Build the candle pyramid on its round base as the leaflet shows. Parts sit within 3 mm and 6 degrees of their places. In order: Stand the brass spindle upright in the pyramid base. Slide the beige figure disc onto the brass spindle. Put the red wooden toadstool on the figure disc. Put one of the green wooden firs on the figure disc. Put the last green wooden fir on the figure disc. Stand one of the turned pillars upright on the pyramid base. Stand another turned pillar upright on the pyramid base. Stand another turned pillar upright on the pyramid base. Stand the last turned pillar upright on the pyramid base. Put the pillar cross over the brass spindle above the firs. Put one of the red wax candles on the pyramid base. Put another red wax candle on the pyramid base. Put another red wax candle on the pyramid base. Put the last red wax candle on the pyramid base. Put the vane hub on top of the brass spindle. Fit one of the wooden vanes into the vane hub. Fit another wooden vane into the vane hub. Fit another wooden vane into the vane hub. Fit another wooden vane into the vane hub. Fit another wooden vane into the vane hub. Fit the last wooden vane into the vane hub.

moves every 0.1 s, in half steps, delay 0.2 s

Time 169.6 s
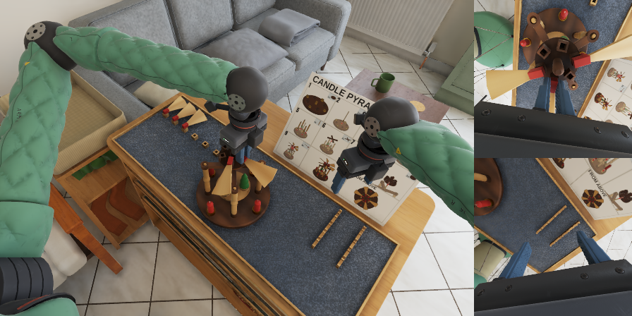C552 R571648344500600500596500529080e605579223 L506646363500600500569500572011e390599411

L499498498500500500513
hold
hold
hold
hold
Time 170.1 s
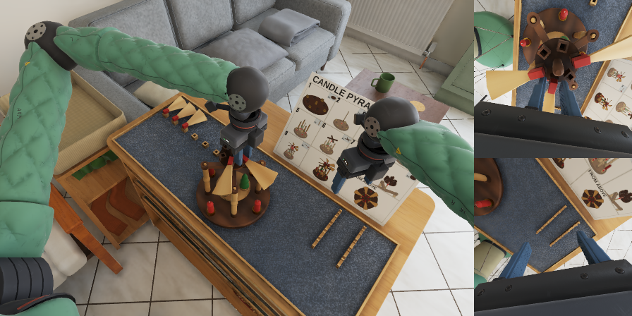C552 R571649344500600500596500529080e605579223 L506647363500600500569500572024e390599411

L497488499
L497476499e503490497
L497458499
L497444499
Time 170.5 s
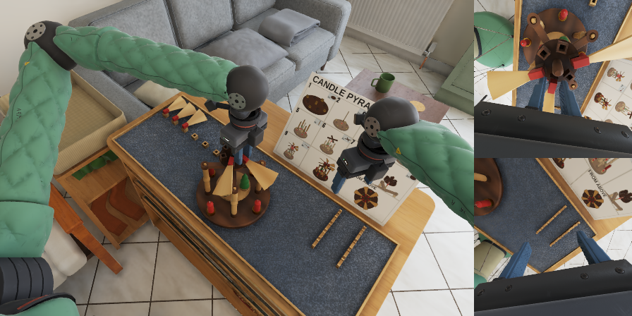C552 R571649344500600500596500529080e605579223 L506644363500600500569500572024e389598411

L494448507
L488462518
L474486538500498500500
L460508558500494500500e451524506
